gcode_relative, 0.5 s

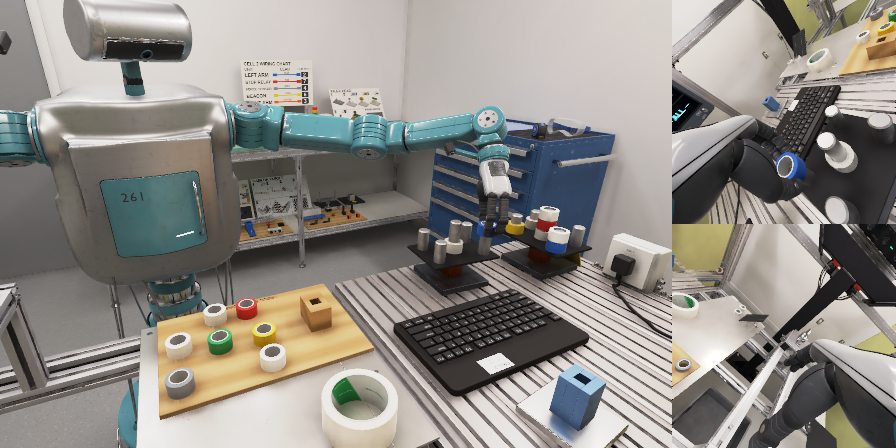R 518 -203 339, 0 0 -100, 100 0 0, 96, tips 15 -12 123, 21 106 124, 4 106 125. L 519 636 138, 0 0 -100, -90 44 0, 33, tips 15 -23 125, 24 -71 125, 6 -71 125. Camera 1064 21 453, -84 39 -38, 43 90 0

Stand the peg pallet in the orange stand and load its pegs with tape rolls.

T2 G91 G1 X-0.1 Y0.0 Z-42.9 A0.0 B0.0 C0.0 S18.7
T2 M100 (thumb) -0.5 3.1 0.2
T2 M100 (index) 0.5 -1.5 0.1
T2 M100 (middle) 0.1 -1.7 -0.1
